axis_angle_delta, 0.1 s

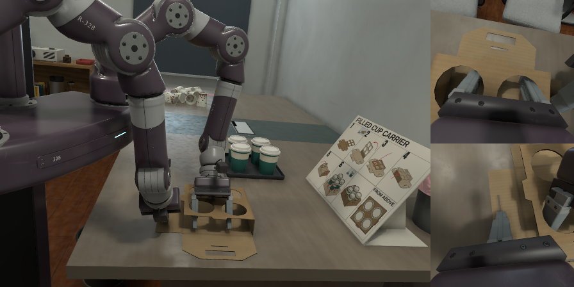R 189 218 20, -17 61 -78, 89 43 15, 0. L 316 240 21, 29 -55 -79, -90 -44 -3, 78. Base. Camera 549 -488 493, -31 90 -31, 93 35 10

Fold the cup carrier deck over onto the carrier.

right position: -0.9 -0.3 0.5; rotation: -0.64 0.77 0.00 3.0
left position: 0.1 -0.2 -0.7; rotation: -0.89 -0.43 0.15 3.2; gripper: 8.0
base: 0.0 0.0 0.0
